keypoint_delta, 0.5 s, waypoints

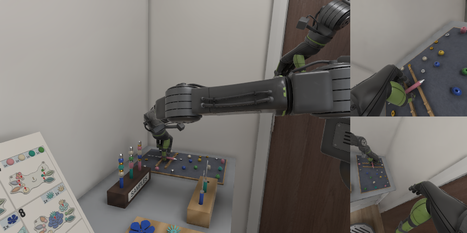R 384 35 732, 0 100 0, -39 0 92, 96, tips 15 -12 123, 21 106 124, 4 106 125, -13 107 122, -28 104 102. L -27 378 891, 1 100 -1, -30 0 -95, 8, tips 15 -30 124, 16 -62 126, 7 -43 74, -10 -40 66, -21 -39 59. Base. Camera 404, 1 21 98, 100 -3 0

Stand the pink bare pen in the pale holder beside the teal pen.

R500500499501500501501499501 L500498500502501508498501493t500496500i501509499m500500500r500500500l501500500 B500500500
